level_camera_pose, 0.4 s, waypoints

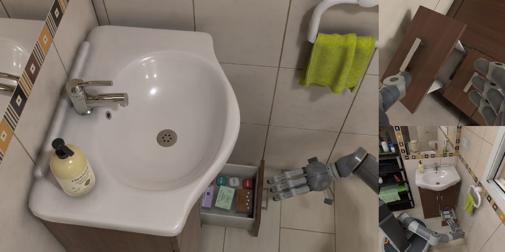R 250 1476 687, -86 50 -8, -43 -81 -40, 100, tips 0 -63 176, 30 60 178, 0 61 178, -30 61 178. Camera 1709, -4 84 54, 100 5 0
R562869422414550492457419460100t500500500i500500500m500500500r500500500

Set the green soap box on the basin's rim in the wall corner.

R556862422425565488452435441101
